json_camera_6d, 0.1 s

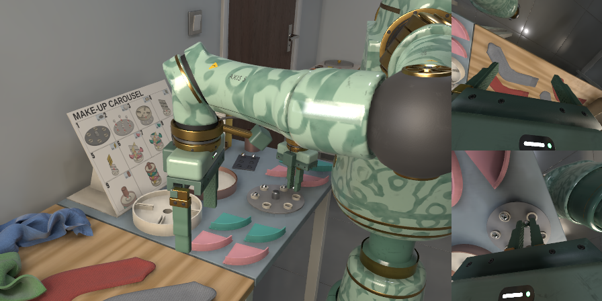R 197 101 1333, -3 91 40, 70 31 -65, 14. L -40 100 667, -2 91 41, -27 39 -88, 110. Base. Camera 1440, 3 -92 -40
{"right": {"position": [0.197, 0.101, 1.333], "rotation": [0.715, -0.260, 0.649, 0.699, 0.309, -0.645], "gripper": 0.014}, "left": {"position": [-0.040, 0.100, 0.667], "rotation": [0.964, 0.126, -0.236, -0.267, 0.387, -0.883], "gripper": 0.110}, "base": [0.000, 0.000, 0.000]}

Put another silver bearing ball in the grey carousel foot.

{"right": {"position": [0.205, 0.105, 1.327], "rotation": [0.715, -0.261, 0.649, 0.699, 0.306, -0.646], "gripper": 0.000}, "left": {"position": [-0.041, 0.100, 0.667], "rotation": [0.964, 0.125, -0.236, -0.267, 0.387, -0.883], "gripper": 0.110}, "base": [0.000, 0.000, 0.000]}
